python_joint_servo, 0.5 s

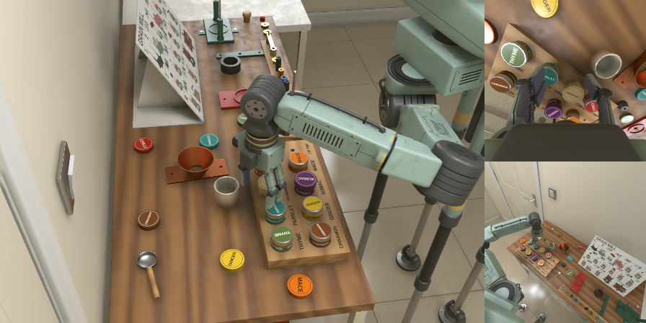R joints -69 107 71 111 -114 -100 -70, 643 70 957, -1 -1 -100, 40 -92 1, 71. Torso joints 590. Base. Camera 999 794 1817, -29 -66 -70, -92 39 1
arm.servo_j([-1.204, 1.869, 1.247, 1.932, -1.984, -1.750, -1.223])
arm.gripper.move(0.071)
torso.move(0.590)
base.move(0.000, 0.000, 0.000)

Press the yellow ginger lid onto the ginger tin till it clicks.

arm.servo_j([-1.157, 1.822, 1.285, 1.761, -1.885, -1.793, -0.725])
